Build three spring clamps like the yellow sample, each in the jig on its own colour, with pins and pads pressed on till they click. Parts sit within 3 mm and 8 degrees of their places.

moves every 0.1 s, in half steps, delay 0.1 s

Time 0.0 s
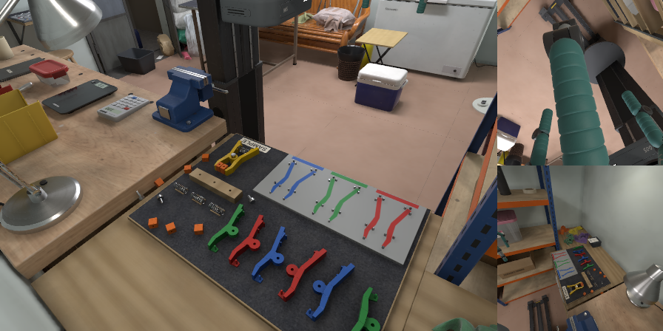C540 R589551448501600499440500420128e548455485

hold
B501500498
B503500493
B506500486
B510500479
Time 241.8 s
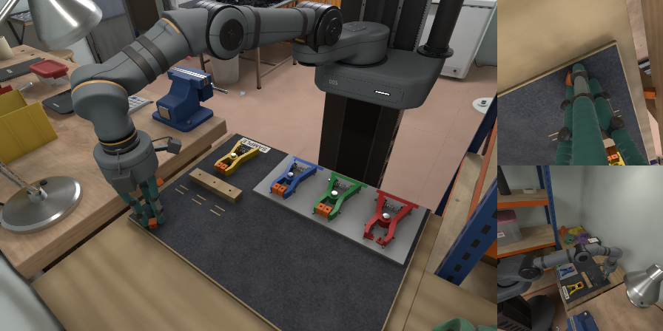C540 R440625356499600500406499533022e485542394

hold
hold
hold
R500486500
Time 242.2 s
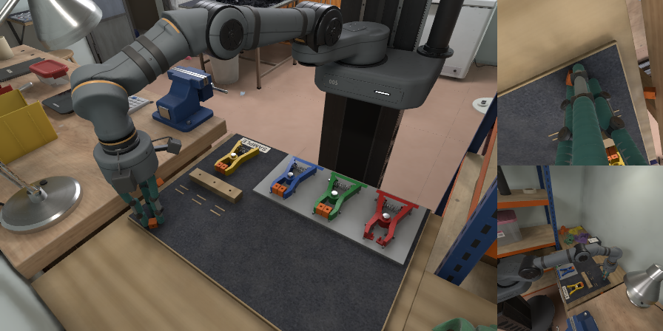C540 R440625356499600500406499533021e485542394

R501472499499502499500
R510472498495518493500
R521482495491538486500
R542488489490554478500e496486523
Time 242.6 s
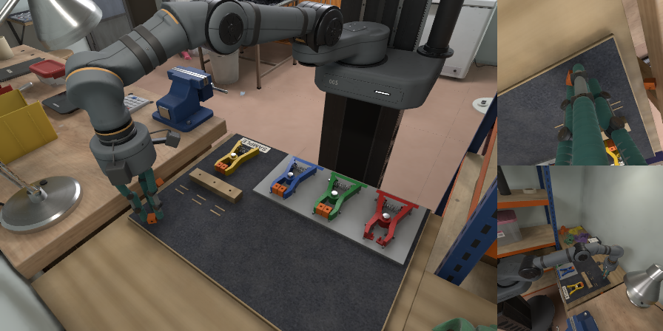C540 R443620355504600496411505546021e485539395

R566486484490564472500
R587488478491570468500
R602490473494574462500
R612492471498572460500
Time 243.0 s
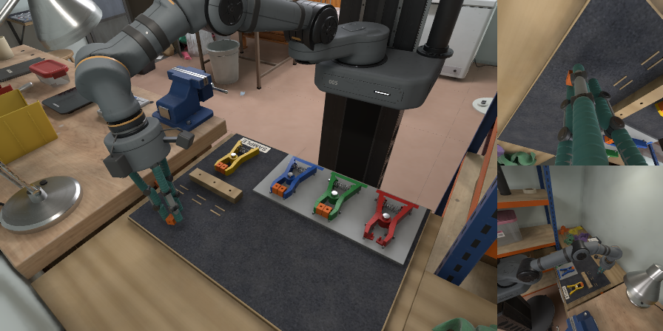C540 R457618351519597485443524579021e486533399

R612494471500568457500
R615496471505566456500
R615498471507564453500
R617500468510562453500
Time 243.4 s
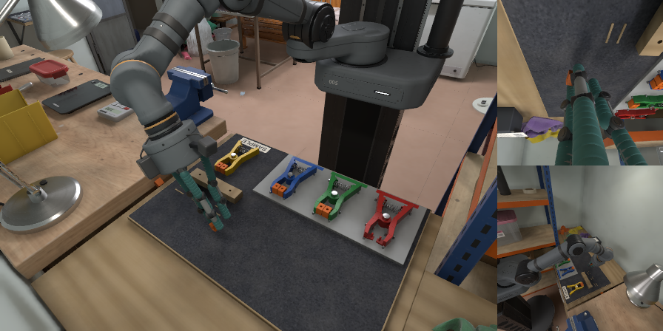C540 R482617345538588471498532595021e490524402

R614502468513558453500
R616502469516556450500
R616504469518554447500
R613506470521550444500e516518476
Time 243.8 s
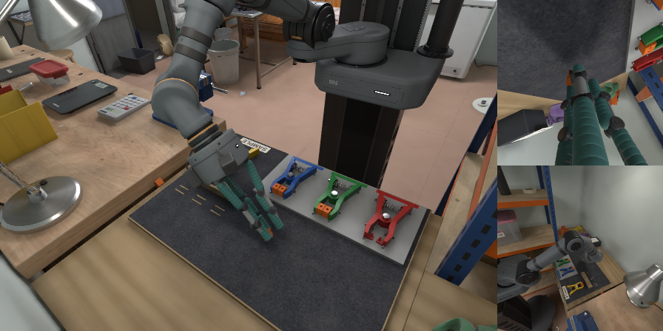C540 R510617337554573458554509584021e496521399

R607508470522548442500e513530471
R596510473524544443500e511534467
R585512477524538446500
R560520484516526461500
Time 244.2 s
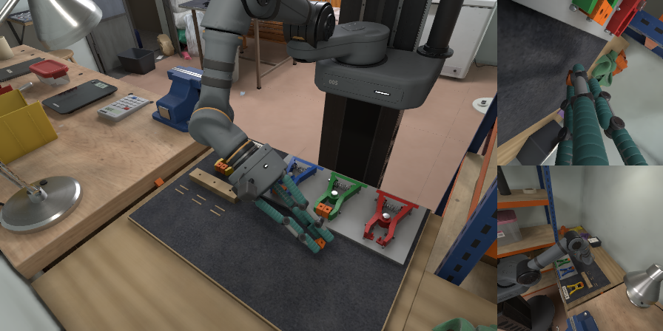C540 R529619332565557450573473563021e498525394

R535524491510514477500
R514516496505506488500
hold
hold
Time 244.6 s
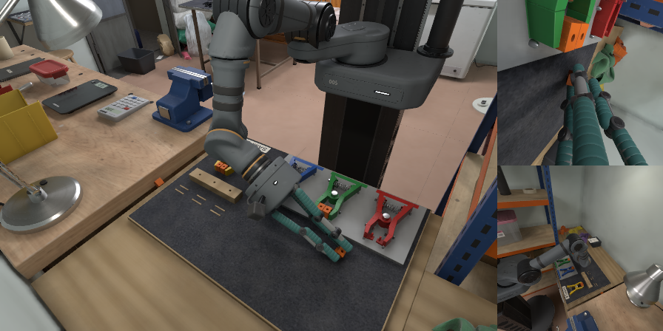C540 R536623330569550447573456553021e499533389

R500500500499498501510
R500500500499498501508
R500500500500500500500
hold
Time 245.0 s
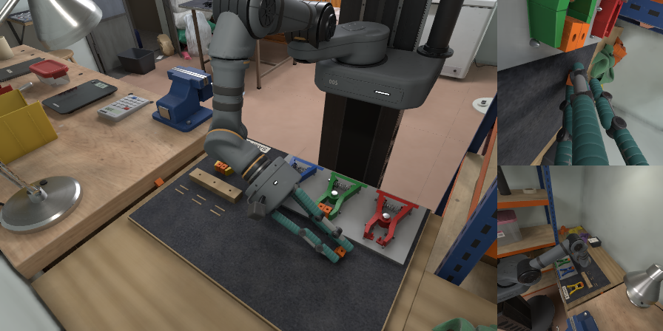C540 R536623330569550447573457554029e499533389

hold
hold
R500488500
R500476500500498503500
